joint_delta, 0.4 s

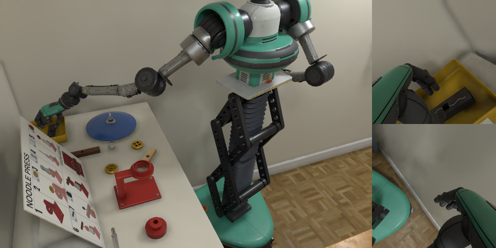R joints -49 2 -2 126 0 -65 0, 134 -198 820, -42 -1 -91, 91 3 -42, 96, tips 15 -12 123, 21 106 124, 4 106 125, -13 107 122, -28 104 102. L joints 22 46 3 43 1 -37 53, 443 759 935, 11 24 -96, -42 -87 -27, 36, tips 15 -22 124, 23 -73 125, 6 -72 125, -10 -43 58, -22 -41 52. Torso joints 432. Base. Camera -757 959 1711, 63 -51 -58, -62 -79 1

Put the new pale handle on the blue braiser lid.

R499500500500500501500500 L234559649808629357480514t500508500i501493500m500493500r500504505l501502507 B500500500
